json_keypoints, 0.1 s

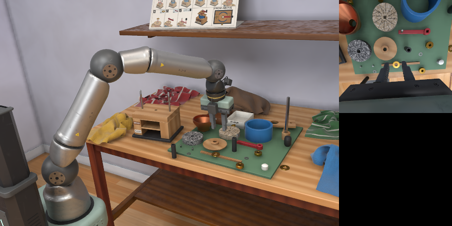R 485 -368 122, 13 -1 -99, -2 -100 0, 33. Base. Camera -510 -827 649, 76 52 -39, 53 -84 -8
{"arm": {"points": [470.1, -367.0, 241.3, 485.9, -341.1, 122.2, 484.8, -394.1, 122.4]}, "base": [0.0, 0.0, 0.000]}

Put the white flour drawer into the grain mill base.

{"arm": {"points": [517.8, -360.0, 229.9, 536.4, -334.1, 111.3, 534.8, -387.0, 111.3]}, "base": [0.2, 0.0, 0.000]}
